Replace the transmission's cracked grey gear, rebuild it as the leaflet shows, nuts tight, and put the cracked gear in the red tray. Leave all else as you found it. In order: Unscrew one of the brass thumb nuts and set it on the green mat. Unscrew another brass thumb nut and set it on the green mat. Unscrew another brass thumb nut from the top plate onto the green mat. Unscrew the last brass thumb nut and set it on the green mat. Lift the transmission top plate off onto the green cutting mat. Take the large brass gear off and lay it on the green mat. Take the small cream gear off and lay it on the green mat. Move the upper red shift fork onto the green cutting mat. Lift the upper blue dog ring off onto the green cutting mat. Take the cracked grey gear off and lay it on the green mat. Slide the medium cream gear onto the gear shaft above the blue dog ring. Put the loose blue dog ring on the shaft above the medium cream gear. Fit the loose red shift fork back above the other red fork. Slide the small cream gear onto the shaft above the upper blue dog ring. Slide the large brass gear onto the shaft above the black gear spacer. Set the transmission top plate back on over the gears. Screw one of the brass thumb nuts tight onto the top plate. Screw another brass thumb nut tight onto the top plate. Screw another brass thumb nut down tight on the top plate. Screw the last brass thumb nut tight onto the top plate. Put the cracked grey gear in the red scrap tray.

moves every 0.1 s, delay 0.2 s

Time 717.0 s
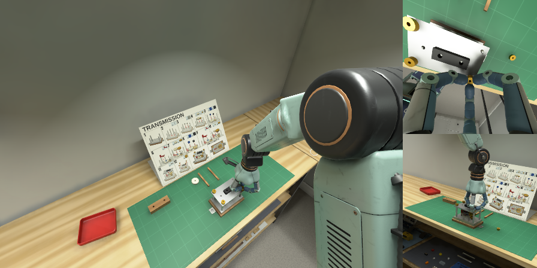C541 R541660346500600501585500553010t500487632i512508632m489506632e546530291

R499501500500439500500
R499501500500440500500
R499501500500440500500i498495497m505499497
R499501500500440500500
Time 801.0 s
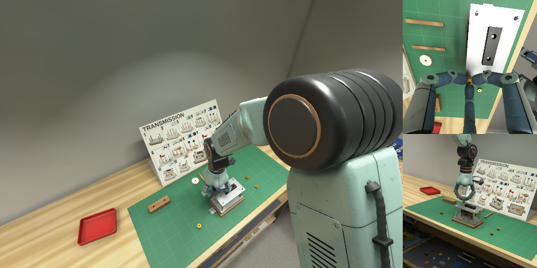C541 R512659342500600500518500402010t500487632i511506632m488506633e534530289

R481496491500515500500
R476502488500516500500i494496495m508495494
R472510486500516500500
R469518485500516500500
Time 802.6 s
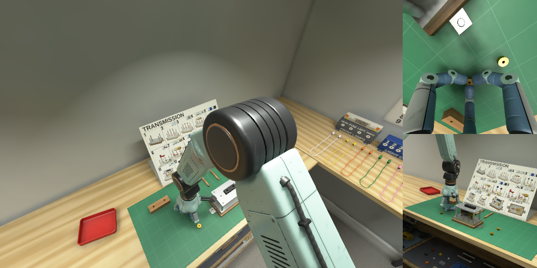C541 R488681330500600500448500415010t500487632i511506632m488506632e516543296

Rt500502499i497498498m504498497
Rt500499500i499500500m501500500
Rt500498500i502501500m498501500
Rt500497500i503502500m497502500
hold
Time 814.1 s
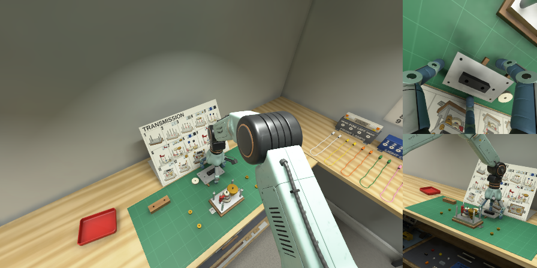C541 R515679381498600500418498442106t500439647i553531647m447531647e533562315

R501471498t500513500i490494500m510494500
R502466495500500499500i490494500
R505464491i490494500m510494500
R507467486t500503500i490494496m510494496
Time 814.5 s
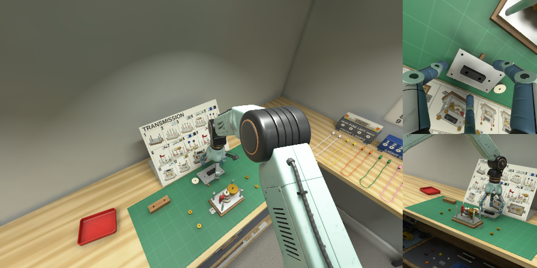C541 R515669381498600501418499442090t500448647i547527647m453527647e534557313

R510473481t500502500i490494492m510494493
R512480476t500509494i494496494m508495492
R516486469t500512490i496498494
R519489462t500509494i498499498m502499498
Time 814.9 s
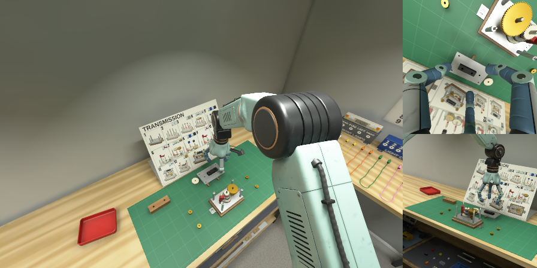C541 R519656374498600501418499442067t500453647i534519641m466520642e536545305

R520493461499500499500t500502502i493496495m506497496
R519497463t500500501i499499498m501499498
R517499468t500502497i499500500m500500499
R513501475t500503497i498499499m502499499
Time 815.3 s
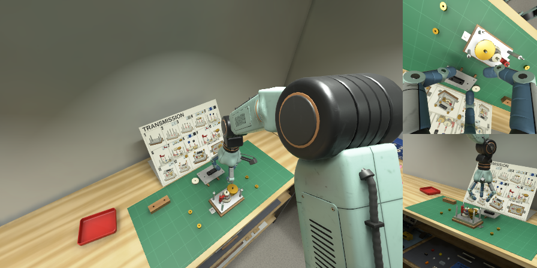C541 R526652360499600501418500442055t500464640i530517637m470517638e540533294

R508506484t500501496i501501500m499501500
R504509491t500500499i498499499m502499499
R502507496t500499498i502501500m498501500
hold
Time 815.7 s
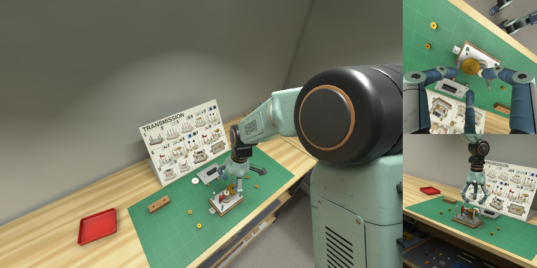C541 R532653348499600501418500442051t500466637i528517636m471517636e543528288

Rt500500499
Rt500502498i499499497m502499497
Ri498499499m502499499
Rt500505498i495497498m505497498
Rt500501500i499500500m501500500
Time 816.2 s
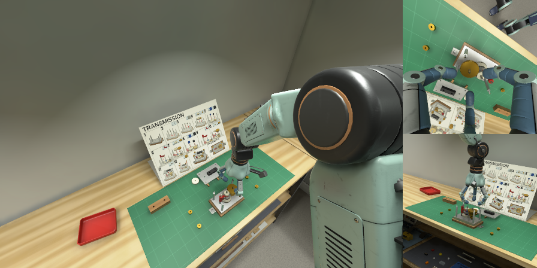C541 R532655347499600500418500442051t500466635i529517634m471517634e543529289

Rt500501500i497498499m503498499
Rt500498500i502501499m498501499
hold
Rt500500499
hold
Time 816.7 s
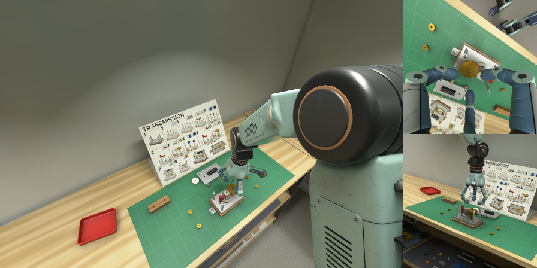C541 R532655347499600500418500442046t500468634i526515633m473515633e543529289

R500501500
R500508500
R500516501
R500520501
R500520500
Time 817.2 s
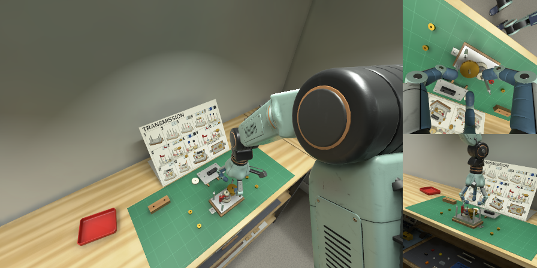C541 R532655348499600500418500442049t500468633i528516633m472516633e543529290

R500519500
R500515500
R500509500
hold
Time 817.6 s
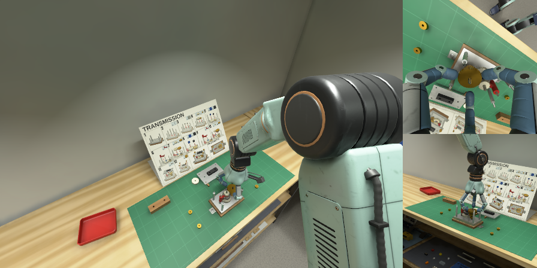C541 R532665348499600500418500442049t500468633i528516633m472516633e542534295

hold
Rt500504500i496497500m505497500
hold
hold
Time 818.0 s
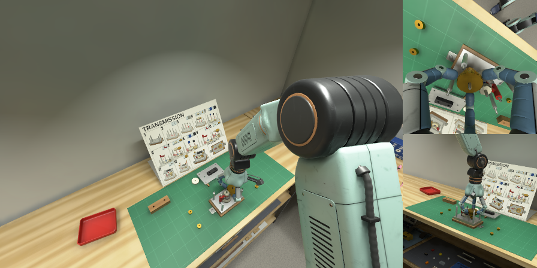C541 R532667348499600500418500442049t500468633i528516633m472516633e542535296

Rt500503499i499500499m501500499
Rt500508497i492496496m507496496
Rt500513494i486492492m514492492
Rt500515492i481489488m519489488
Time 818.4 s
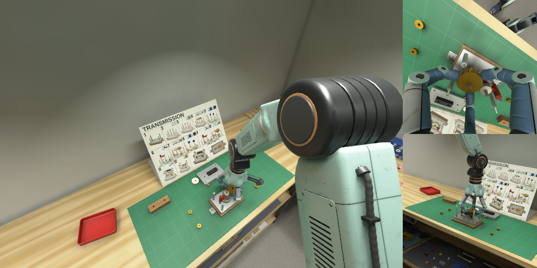C541 R532667348499600500418500442042t500472633i525514633m475515633e542535296

hold
hold
hold
hold
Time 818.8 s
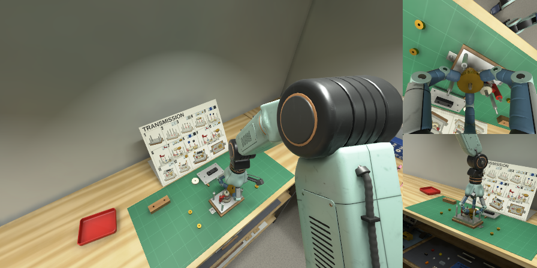C541 R532667348499600500418500442038t500474632i524513632m476514632e542535296

R499499499
hold
hold
R500490499
R500482499
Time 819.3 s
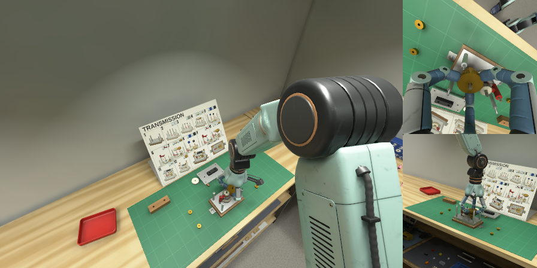C541 R532667347499600500418500442038t500474632i524513632m476513632e542535296

R500479500
R500481503i482491490
R502486510
R505492518t500512494i484493491m517492490
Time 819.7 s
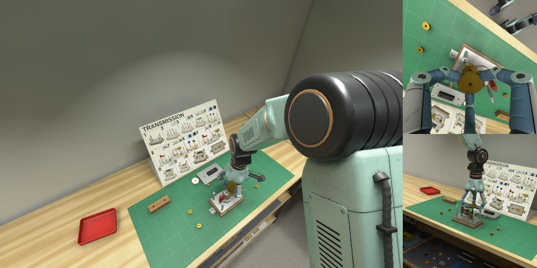C541 R532660348499600500418500442038t500474632i524513632m476514632e542532293

R507496527i483492490m518491489
R508498533t500513493i482491489
R509499538m519491489
R510500539
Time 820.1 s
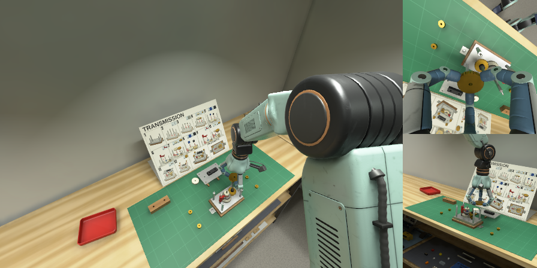C541 R534657357499600500418500442038t500474632i524514632m476514632e543533294

R510505536
R508511533
R508520531
R507527528
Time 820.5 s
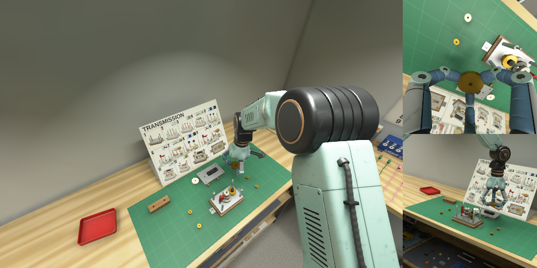C541 R538658373499600500418499442038t500474632i524514632m476514632e545541303

R505532522
R503533515
R502532508
R501529503
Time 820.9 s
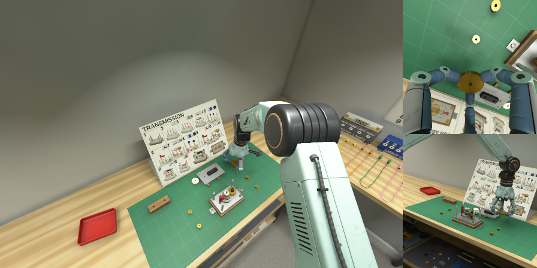C541 R541668383499600499418499442038t500474632i524514632m476514632e546555313

R500522500
R500515499
R500507500
hold
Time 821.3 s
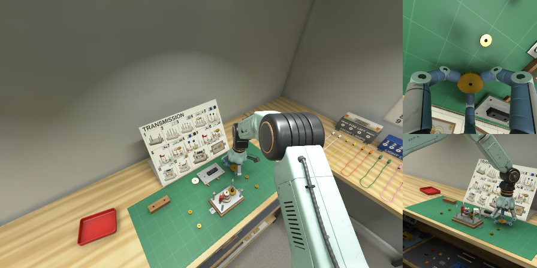C541 R541682385499600500418499442038t500474632i524514632m476514632e546563318

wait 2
R500500499t500507497i491495496m510495495
Rt500499500i499500500m501500500
R500500500t500498500i501501500m499501500
Rt500496500i503502500m497502500
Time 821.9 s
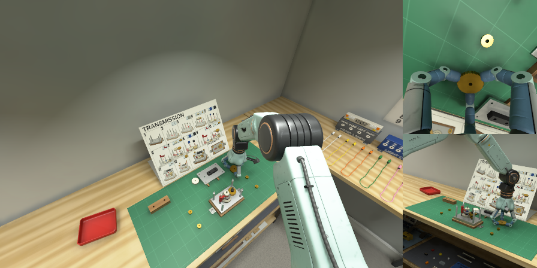C541 R541683385499600500418500442038t500474632i524515632m476514632e546564319

Rm498501500
hold
Rt500498500i501500500
hold
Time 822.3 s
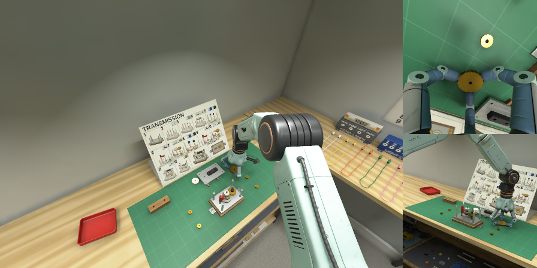C541 R541683385499600500418500442045t500470633i527516633m473516633e546564319

Rm499500500
Rt500499500
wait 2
R500490500
R500479500500499500500
R500469498500496500500
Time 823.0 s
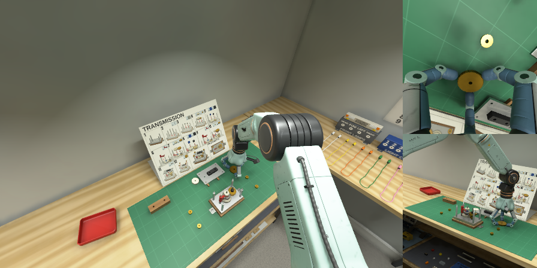C541 R541683385499600500418500442048t500468633i527516633m472516633e546564319

R499465496500493500500t500505500i495497500m505497500
R496463491500491500500t500501500i499499499m501500499
R494466484500490500500t500503499i495497498m505497498
R491472477500489500500t500507500i496497500m504498500
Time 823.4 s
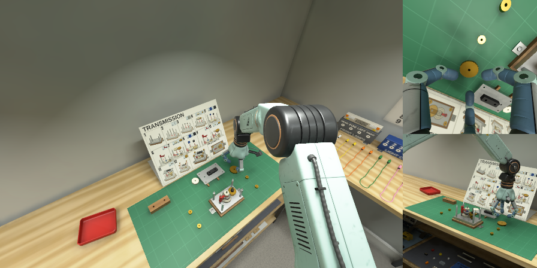C541 R541669384499600501423500437044t500470633i525515633m474515633e546556314

R489480472499489500500t500509500i497498501
R486487464499490500500t500505500i497498501m503498501
R483492456499490500500t500503500i496498500m504498500
R481496453500489500500t500498499i498499499m502499499
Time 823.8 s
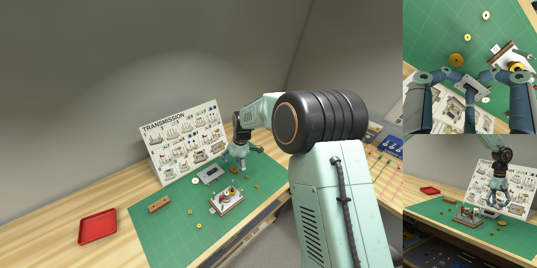C541 R538658375499600501433500426034t500476633i522513632m478513632e545544305

R482499453500489500500t500502498i494497497m506497497
R485500459499490500500t500499500i499499500m501499500
R487501466499490500500t500503499i495497498m505497498
R490504474499490500500t500500501i500500501m500500501
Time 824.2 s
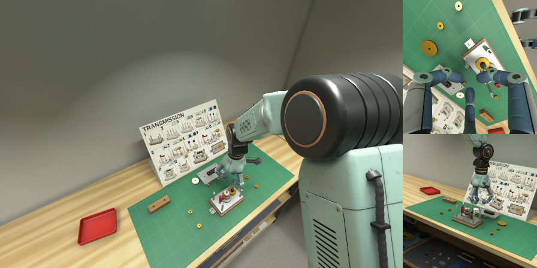C541 R529656353499600502447501415026t500478631i517510631m482510631e542533294

R493507482499489500500t500504499i495497498m505497498
R496514490499490500500t500500501i502501502m498501502
R498519496500492500500
R500519499500495500500
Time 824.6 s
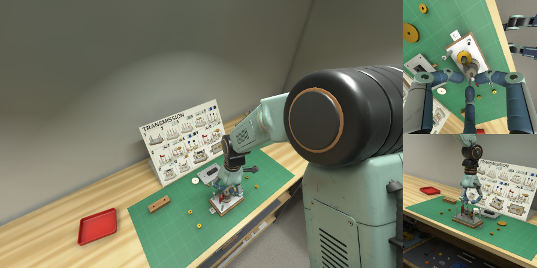C541 R525658343500600501461501408020t500480631i515509631m485509631e540529289

R500516500
R500509500
hold
hold
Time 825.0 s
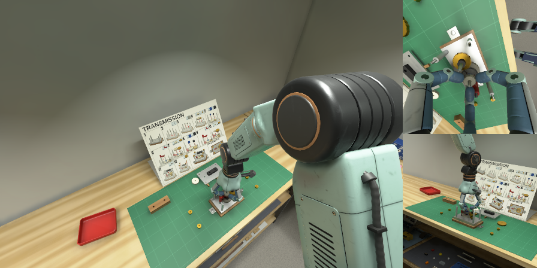C541 R525666342500600501467500406024t500480632i517510633m483510632e539532293

Rt500505500i496497500m503498501
hold
Ri496497500m504498501
Rt500499500i499500500m501500500
Rt500502498i495498497m505498497
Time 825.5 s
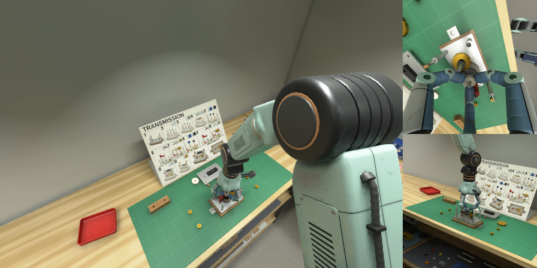C541 R525666342499600501467500406019t500483632i515508633m485508633e539533293

Rt500506496i491495493m509495493
Rt500509495i488493491m512494491
Ri490494493m511495493
Rt500507496
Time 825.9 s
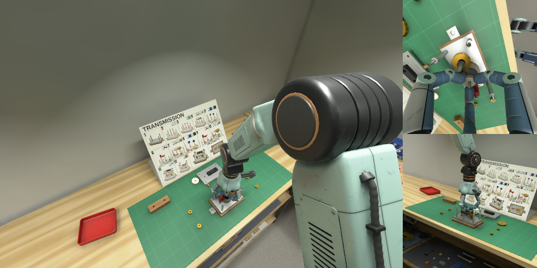C541 R525666342500600501466501406016t500483632i514508632m486507632e539533293

hold
hold
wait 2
R500501501
hold
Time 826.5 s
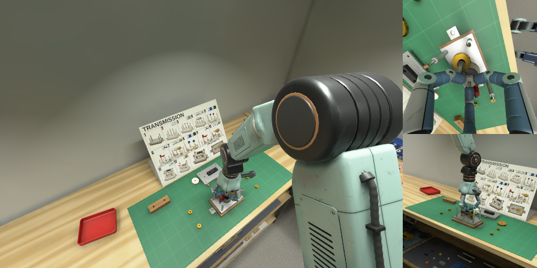C541 R525666342500600501466501406016t500484632i513508632m486507632e539533293

hold
R500501500
R500500500
R500493500
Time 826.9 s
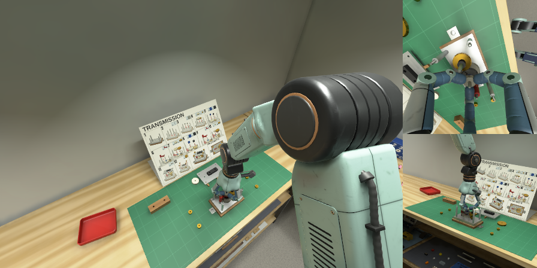C541 R525666343500600501467501406016t500484631i513508632m486507632e539533293

R500485500
R499482500
R497483501
R490488502
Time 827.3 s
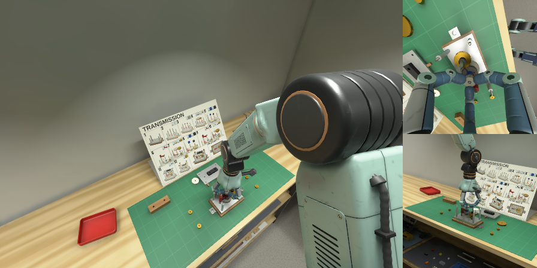C541 R525662343500600501466501406016t500484632i513508632m486507632e539531291

R482492505
R474497507
R467499508
R463500508
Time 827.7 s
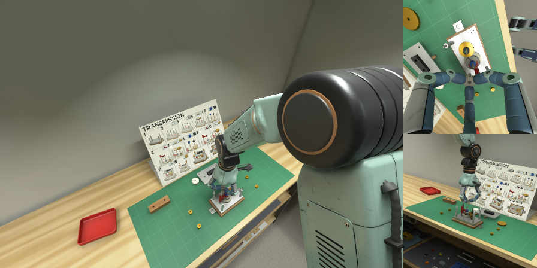C541 R519657344500600501466501406016t500484632i513508632m486507632e538529289

R462502509
R462509509
R461518510i491493494m510494493
R465524509
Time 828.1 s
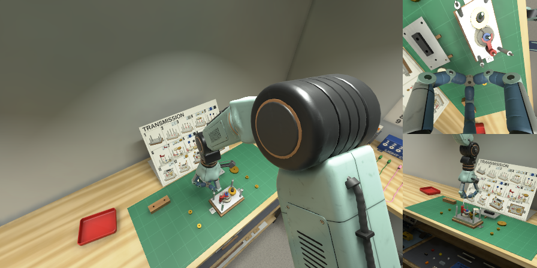C541 R503658348500600501466501406016t500484632i513508632m486507632e531533291

R470527507
R478528505
R485529504
R493528502
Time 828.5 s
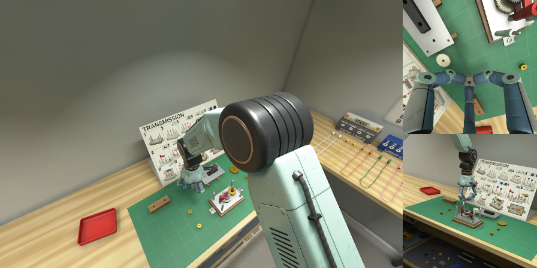C541 R489668351500600500467500406015t500484632i513507632m486507632e522543298

R498527500
R500521500
R501514500
R501508500
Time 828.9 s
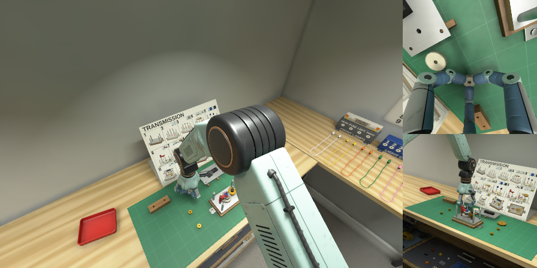C541 R486680352500600500467500406015t500484632i513507632m486507632e517551303

hold
R500502500
hold
R500500500
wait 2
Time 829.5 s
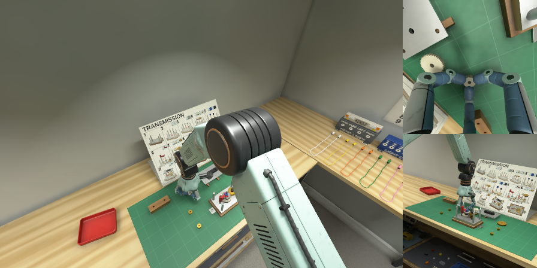C541 R486683352499600501466501406015t500484632i513507632m486507632e516553305

hold
Rt500506496i493493494m509496494
Rt500503499i497497498m504498498
Rt500499500i501500500m499500500
Rt500497500i502502500m497501500
Rt500496500i503502500m497502500
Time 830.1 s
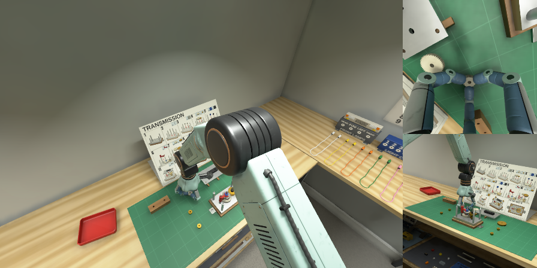C541 R486683352499600501466500406016t500484632i513507632m486507632e517553304

hold
Rt500499500i502501500
Rm499501500
Ri501501500
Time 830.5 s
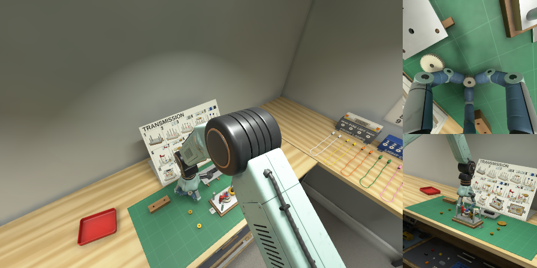C541 R486683352499600501466500406023t500480632i516509632m483509632e517553304

Rt500500501m500501501
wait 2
R500493500
R500483500t500504500i497498500m503499500
R502474499500498500500t500502499i498499499m503499498
R504468498500494500500t500502500i499499500m502499500
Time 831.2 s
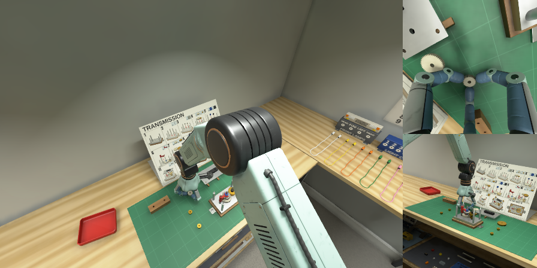C541 R486681352499600501466500406025t500480633i517510632m482510633e517552304

R509466495500492500500t500502499i497498498m504498498
R516467493500492500500t500501501i499499501m501499501
R524472490499492499500t500502499i496498499m503498498
R529476488499492499500t500500501i500500501m499500501
